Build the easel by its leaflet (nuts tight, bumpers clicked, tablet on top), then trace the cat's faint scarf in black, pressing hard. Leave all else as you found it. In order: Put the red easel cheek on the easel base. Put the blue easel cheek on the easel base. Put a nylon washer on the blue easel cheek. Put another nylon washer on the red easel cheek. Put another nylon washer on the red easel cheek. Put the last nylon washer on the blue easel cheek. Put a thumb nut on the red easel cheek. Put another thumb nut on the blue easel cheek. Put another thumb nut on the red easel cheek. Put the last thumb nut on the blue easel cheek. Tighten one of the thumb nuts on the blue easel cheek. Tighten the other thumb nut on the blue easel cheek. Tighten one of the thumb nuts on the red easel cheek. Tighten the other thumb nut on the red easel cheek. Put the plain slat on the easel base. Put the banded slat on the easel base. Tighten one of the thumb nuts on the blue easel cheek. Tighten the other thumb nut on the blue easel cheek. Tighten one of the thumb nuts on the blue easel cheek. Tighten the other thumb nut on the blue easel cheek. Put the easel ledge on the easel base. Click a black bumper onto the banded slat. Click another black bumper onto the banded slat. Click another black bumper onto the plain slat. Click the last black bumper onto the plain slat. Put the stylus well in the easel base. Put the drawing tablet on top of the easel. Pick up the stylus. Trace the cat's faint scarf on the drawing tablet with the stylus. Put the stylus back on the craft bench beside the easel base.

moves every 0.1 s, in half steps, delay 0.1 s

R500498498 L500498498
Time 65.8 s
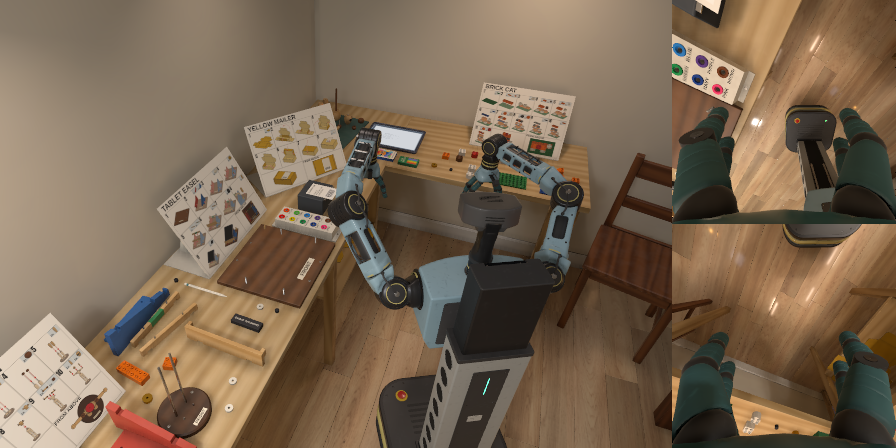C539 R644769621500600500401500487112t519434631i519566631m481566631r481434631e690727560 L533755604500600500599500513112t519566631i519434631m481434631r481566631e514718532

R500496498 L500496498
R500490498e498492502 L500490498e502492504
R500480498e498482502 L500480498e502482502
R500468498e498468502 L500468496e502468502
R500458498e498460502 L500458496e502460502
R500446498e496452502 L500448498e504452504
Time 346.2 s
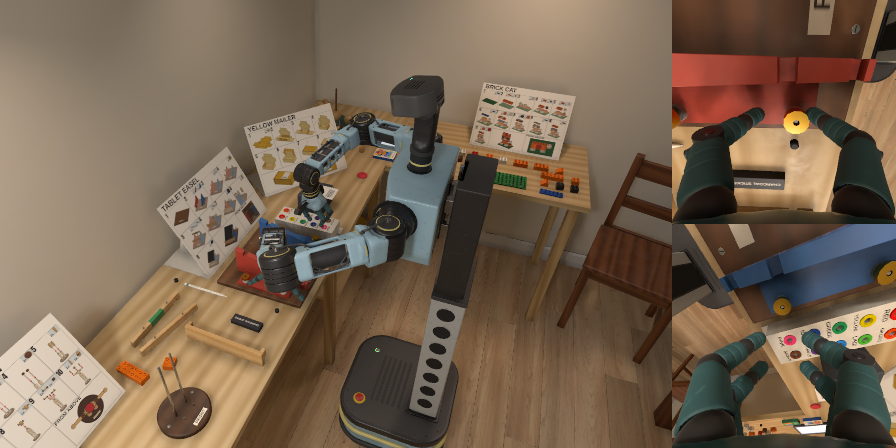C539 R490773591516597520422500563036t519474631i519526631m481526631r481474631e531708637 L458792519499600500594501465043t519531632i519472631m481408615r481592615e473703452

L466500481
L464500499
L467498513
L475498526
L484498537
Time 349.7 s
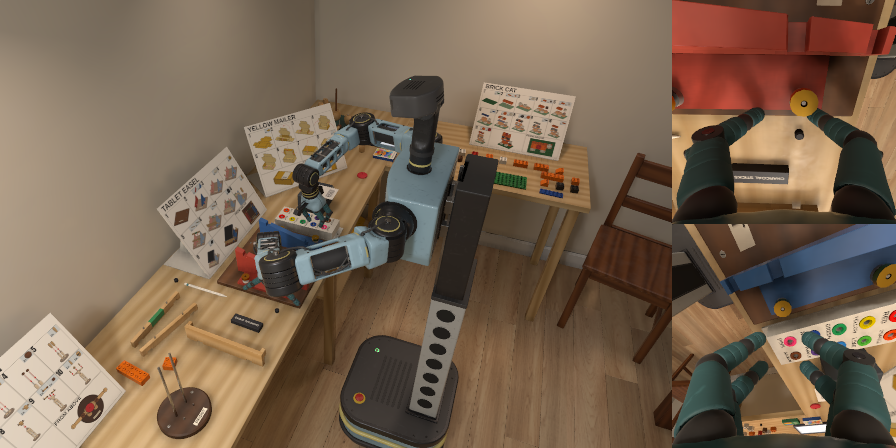C539 R489774591516597520422500563036t519474631i519526631m481526631r481474631e531708636 L454793517500600500594500465044t518532632i519472631m481408615r481592615e473702451

L475498526
L484498537
L500498540
L516498540
L531498531
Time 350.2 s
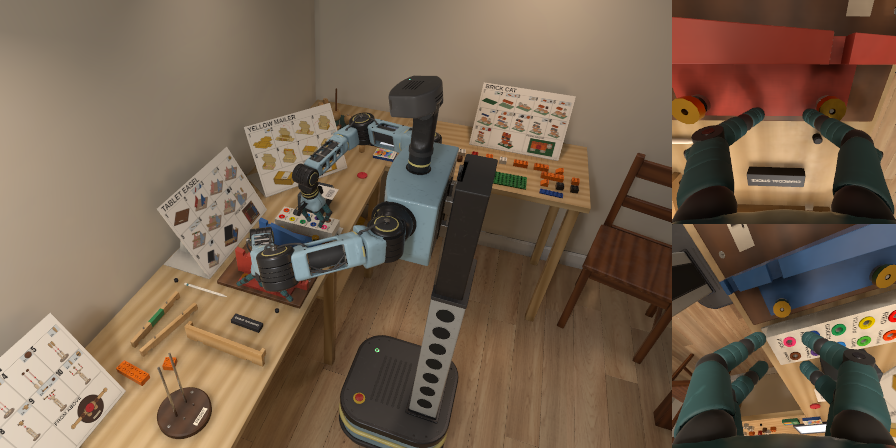C539 R489774591516597520422500563036t519474631i519526631m481526631r481474631e531708637 L450793523500600500593500465037t518525631i519472631m481408615r481592615e471703457

L541500516
L538502506
hold
hold
hold
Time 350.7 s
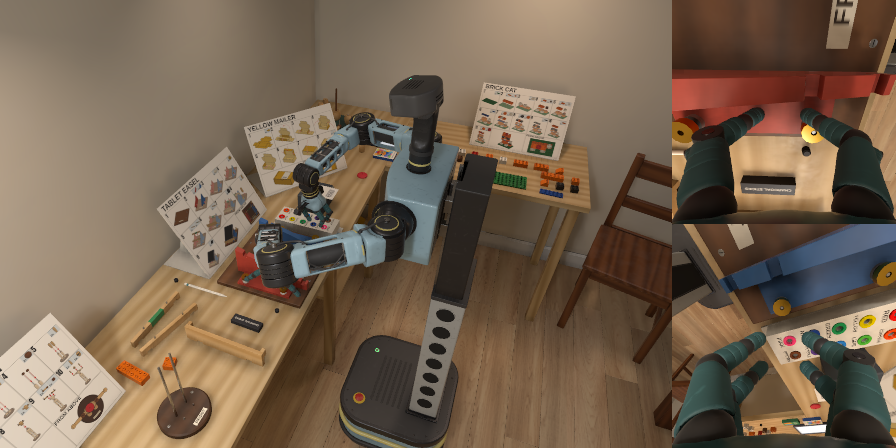C539 R489774591516597520422500563036t519474631i519526631m481526631r481474631e531708637 L456792526499600500594501465036t519525631i519472631m481408615r481592615e471703458

L504500496
hold
hold
L507500493
L511500489
L513500485
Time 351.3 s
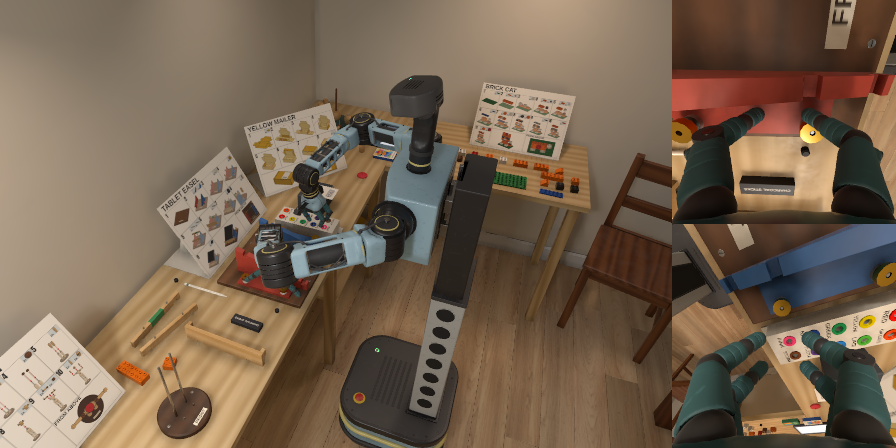C539 R489774591516597520422500563036t519474631i519526631m481526631r481474631e531708637 L456793525499600500594501465037t519525631i519472631m481408615r481592615e471703458

L514500483
L512502483
L510502481e503496490
L508502479e503494490
L504500478
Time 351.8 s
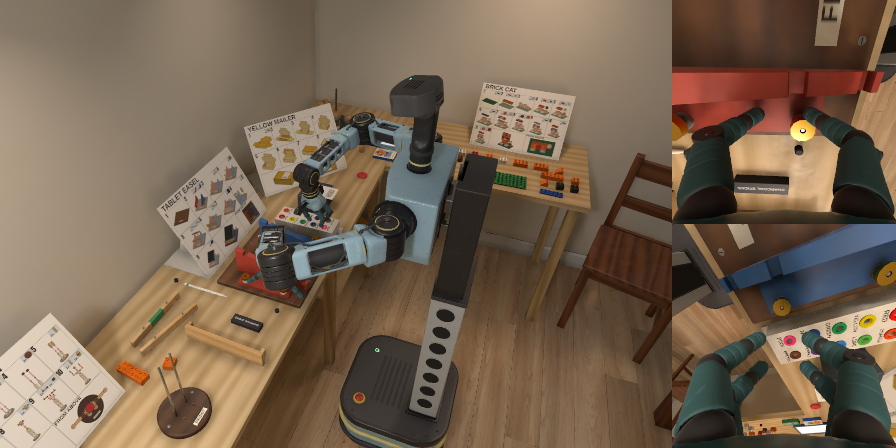C539 R490774591516597520422500563036t519474631i519526631m481526631r481474631e531708637 L458793523499600500594501465040t519528631i519472631m481408615r481592615e472703455

L500500480
L498500480
L496500482
L494500483
L491500485
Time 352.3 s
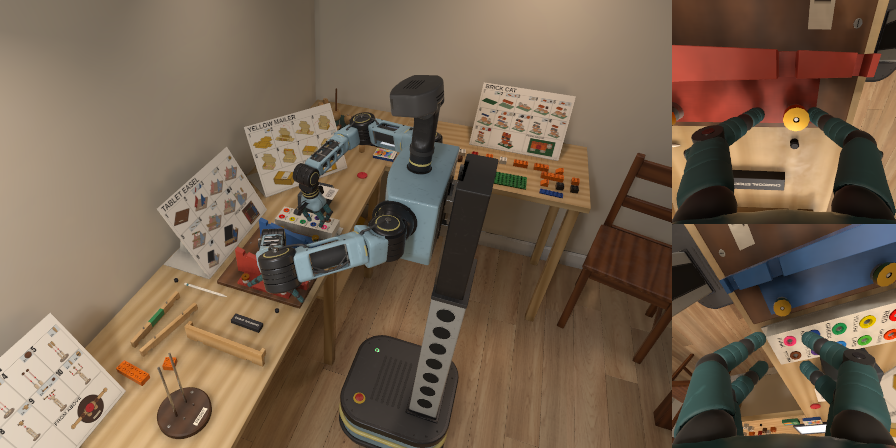C539 R489774591516597520422500563036t519474631i519526631m481526631r481474631e531708636 L458793520500600500594501465043t519531632i519472631m481408615r481592615e473702453

L491500487
L489498489
L487498493
L486498495
L486498497
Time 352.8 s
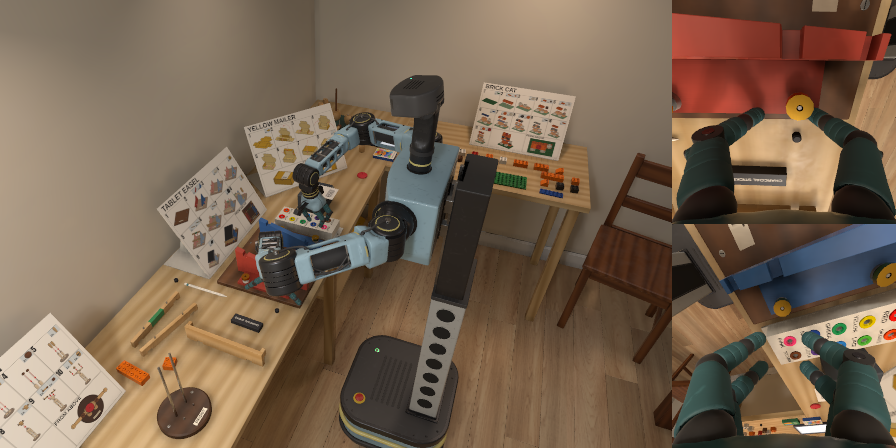C539 R489774591516597520422500563036t519474631i519526631m481526631r481474631e531708636 L457793517500600500594500465044t519532632i519472631m481408615r481592615e473702451

L486498499
L484498500
L485498505
L485498507
L487498511
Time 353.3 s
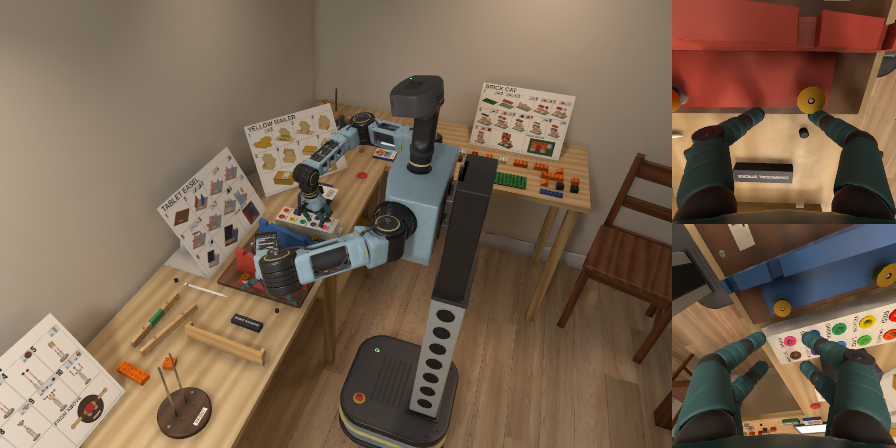C539 R489774591516597520422500563036t519474631i519526631m481526631r481474631e531708637 L453793517500600500593500464044t518533632i519472631m481408615r481592615e473703452

L489498513
L490498515
L494498518
L496498520
L500498522
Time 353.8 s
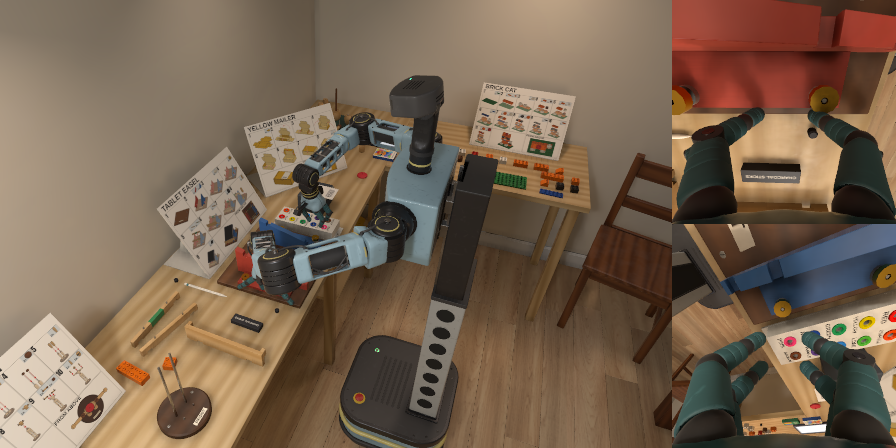C539 R489774590516597520422500563036t519474631i519526631m481526631r481474631e531708637 L451793518500600500593500464044t517532632i519472631m481408615r481592615e472703454

L502498524
L506498525
L510498525
L514500519
L515500515
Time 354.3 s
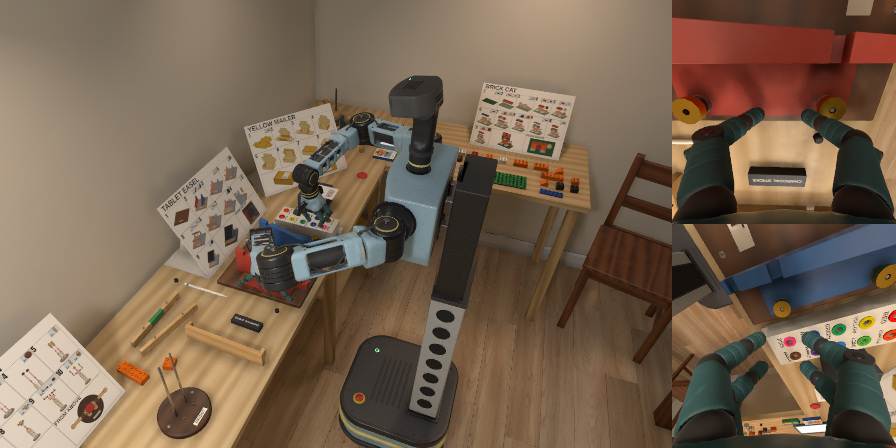C539 R489774591516597520422500563036t519474631i519526631m481526631r481474631e531708637 L450793522500600500593500464036t518524630i519472631m481408615r481592615e471703457

L515500510
L517502508
L518502506
L520502506
L520500504e497496508
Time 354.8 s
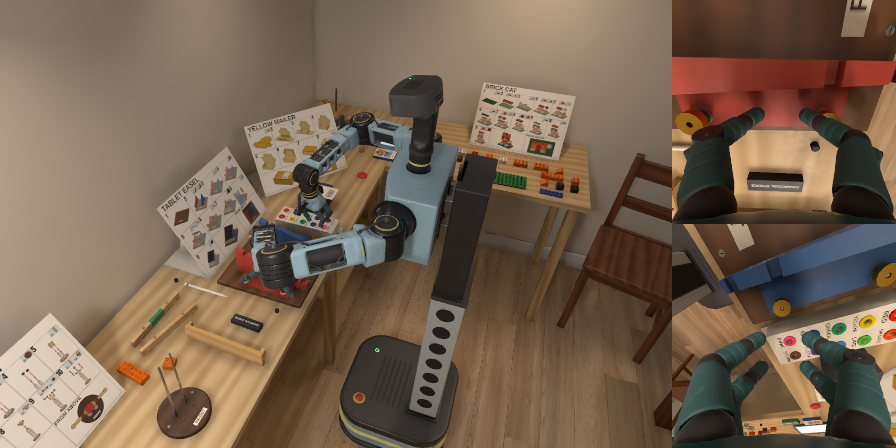C539 R489774591516597520422500563036t519474631i519526631m481526631r481474631e531708637 L452793525499600500594501465035t518523630i519472631m481408615r481592615e471704458

L522500500
L522500496
L521502494
L519502492
L517502488
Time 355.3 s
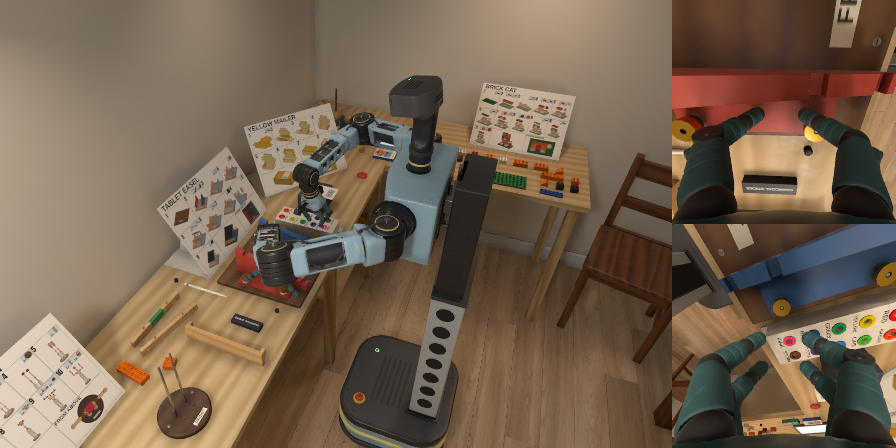C539 R489774591516597520422500563036t519474631i519526631m481526631r481474631e531708637 L455792526499600500594501465033t519521630i519472631m481408615r481592615e471703458

L519502486
L520502482
L518502480
L516502475
L515502473
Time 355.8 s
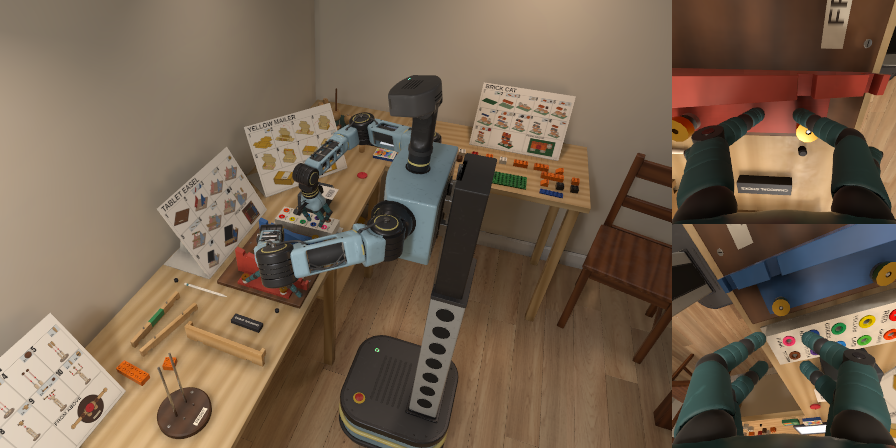C539 R489774592516597519422500563036t519474631i519526631m481526631r481474631e531708637 L457792525499600501594501466027t520515628i519472631m481408615r481592615e471703456

L513502469
L509502467
L502498496500500500500
hold
hold
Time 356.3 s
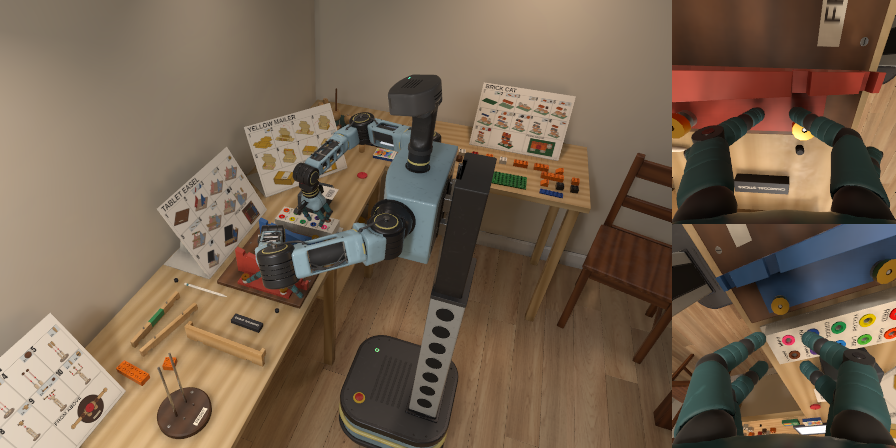C539 R489774592516597519422500563036t519474631i519526631m481526631r481474631e531708637 L457792524499600501594502467026t520514628i519472631m481408615r481592615e472703456

L505502492
hold
hold
L507496493t499508502i500503500m500537516r500463516
L507490495m500538516r500462516
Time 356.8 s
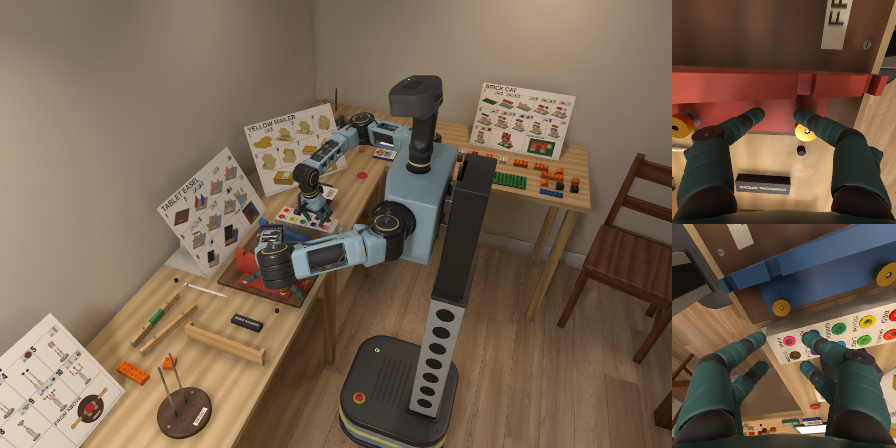C539 R489774591516597520422500563036t519474631i519526631m481526631r481474631e531708637 L457792525499600501594502467029t519517629i519472631m481409616r481591616e471703456

L511482487i500503500
L516478475500498500500m500517503r500482503
L526482460498482498500m500513501r500487501
L533490451496460498500m500512500r500488500
L532498463496440498500m500511500r500489500
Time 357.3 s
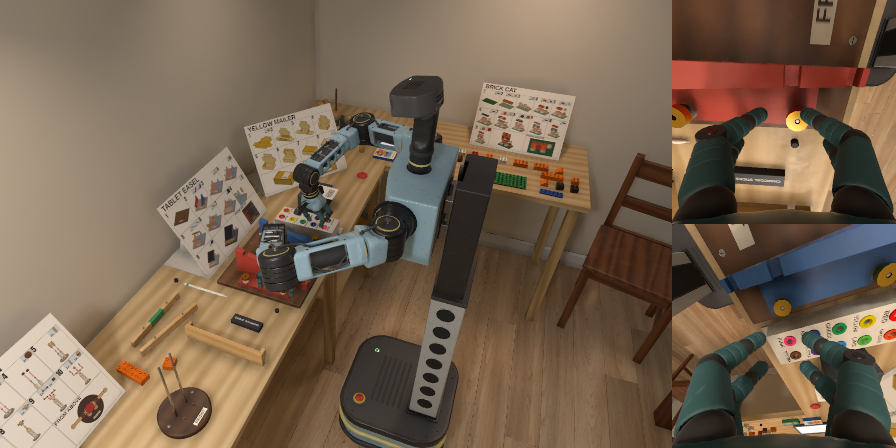C539 R489774591516597520422500563036t519474631i519526631m481526631r481474631e531708637 L460789520499600501596501472033t519525631i519475631m481449632r481550632e474701450

L526506478498426498500m500511500r500489500e508504485
L520514496500422498500m500511500r500489500e500506502
L516522502500426500500m500511500r500489500
L512522501500446500500m500511500r500488500
L506516501500470500500m500512500r500489500
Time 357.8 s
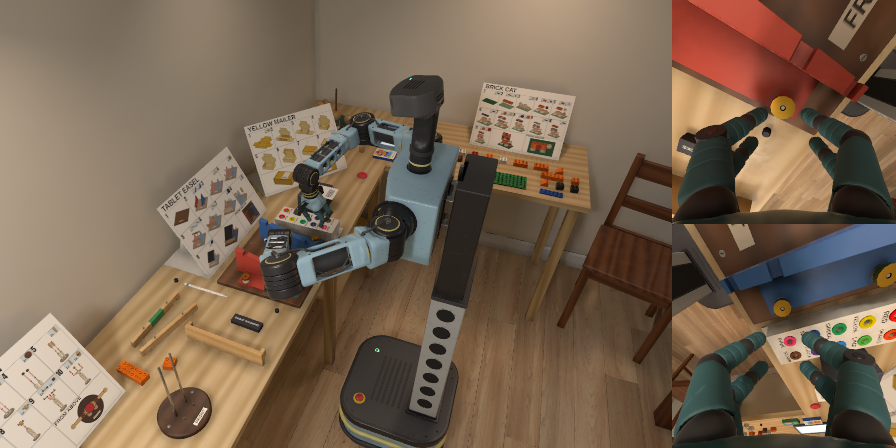C539 R489774591516597520422500563036t519474631i519526631m481526631r481474631e531708637 L465791517500600500597500523033t519525631i519475631m481465631r481534631e474703449

L504508500500488500500t500493498i500511497m500509498r500491498
Lt500500501i500500499m500504500r500495500
Lt500501501i500498500m500502500r500498500
hold
hold
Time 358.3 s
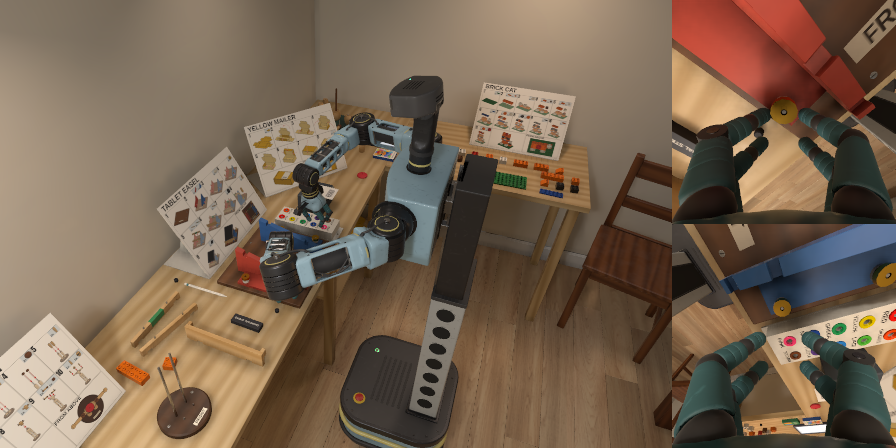C539 R489774591516597520422500563036t519474631i519526631m481526631r481474631e531708637 L465793517500600500595500532031t519524631i519477630m481475631r481525631e474704449

L500498504t500494500i500504501m500505500r500495500
L499496508m500505500
L499496508t500494500i500505500m500505500r500495500
Li500506500m500505500r500495500
L500498502500502500500t500499500i500501500m500505500r500495500
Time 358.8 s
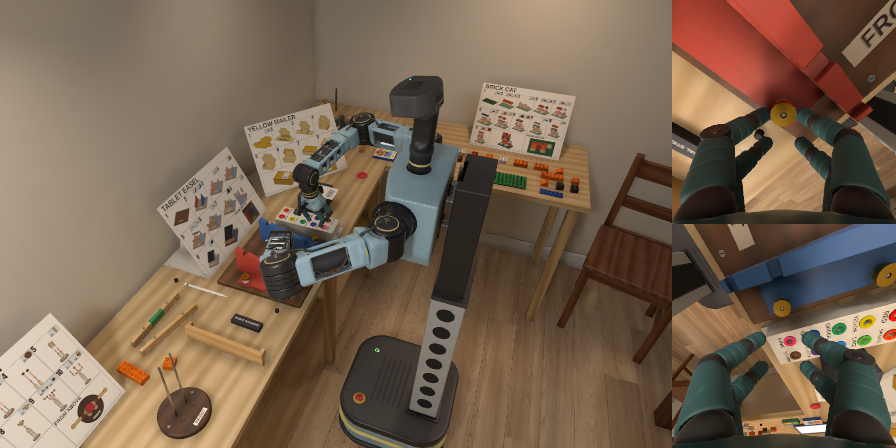C539 R489774591516597520422500563036t519474631i519526631m481526631r481474631e531708637 L465793518500600500595500532023t519519632i519479632m481480631r481519631e474704450

Lm500505500r500495500
Lm500505500r500495500
L500498500500502500500t500499499m500505500r500495500
L500498500500504500500m500505500r500495500
Lm500505500r500495500
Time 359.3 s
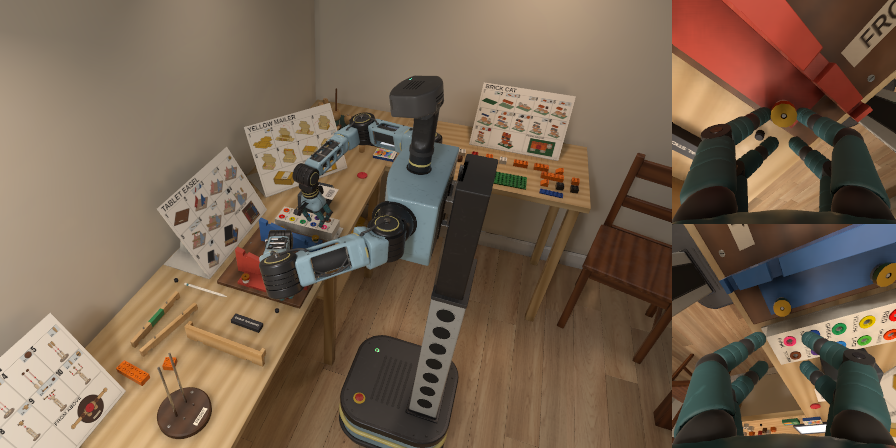C539 R489774591516597520422500563036t519474631i519526631m481526631r481474631e531708637 L464792518501600500595500530024t519520632i519479632m481488631r481512631e474704450

Lm500505500r500495500
L500500500500506502500m500505500r500495500
L498500500500518502500m500505500r500495500
L496500498500532500500t500488496i500519493m500515492r500485492
L496498498500540500500t500477489i500534482m500529479r500471479
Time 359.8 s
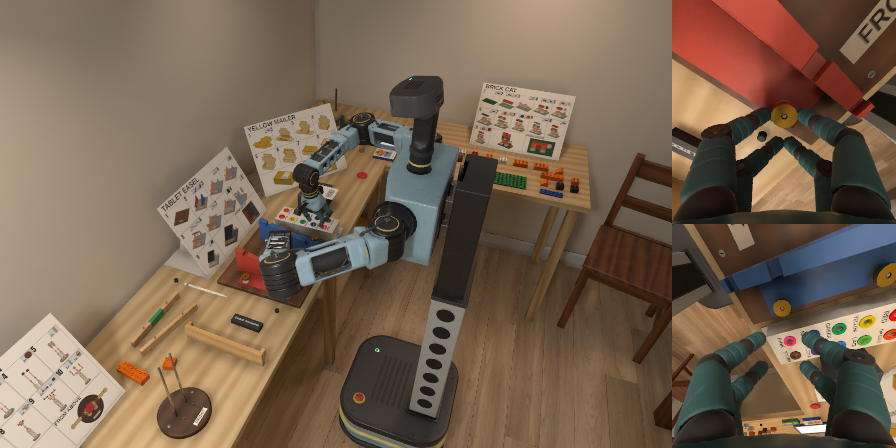C539 R489774591516597520422500563036t519474631i519526631m481526631r481474631e531708637 L464793518500600500598500521022t519519631i519481631m481494631r481506631e474704450

L494498497500546500500t500469482i500543470m500538466r500462466
L494498499500546500500t500470483i500542471m500537468r500463468
L494498499500548500500
L494498501502546500500e498492504
L494498501502546500500
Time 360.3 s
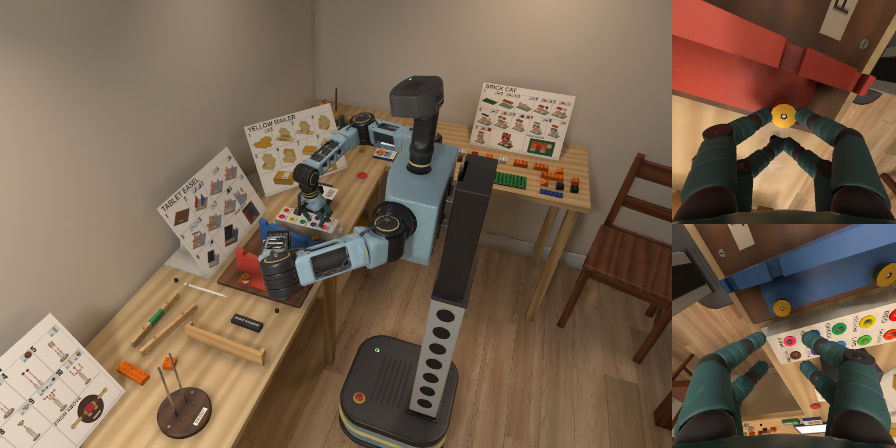C539 R489774591516597520422500563036t519474631i519526631m481526631r481474631e531708637 L462793518500600500599500488019t520517630i519482631m481495630r481504630e474703451

L494496501500546500500
L494496503500548500500
L494496503500548500500
L494498503500548500500
L494498503500548500500
